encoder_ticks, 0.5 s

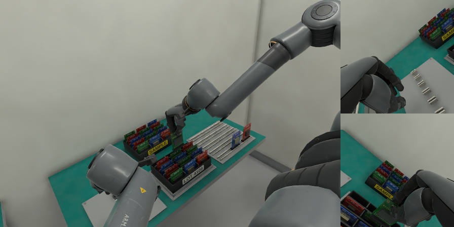R joints 107 23 -111 94 56 -47 100, 587 151 177, 5 3 -100, 96 29 5, 0, tips 17 40 123, 24 53 125, 6 53 124, -14 43 57. L joints -51 82 25 137 36 -48 63, 435 418 177, 7 2 -100, -97 -24 -8, 10, tips 16 -34 123, 25 -60 124, 6 -60 124, -13 -40 67. Torso joints 691. Camera 1 404 643, 79 -32 -52, -42 -90 -9
3260,2308,783,3120,2684,1517,3191,0,17,40,123,24,53,125,6,53,124,-14,43,57,1472,2983,2331,3602,2454,1498,2762,10,16,-34,123,25,-60,124,6,-60,124,-13,-40,67,691

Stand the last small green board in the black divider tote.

3217,2111,801,2867,2765,1533,3102,0,19,55,116,23,43,121,6,45,120,-13,42,57,1472,2984,2329,3602,2451,1498,2765,9,16,-34,123,25,-60,124,6,-59,124,-13,-40,67,692
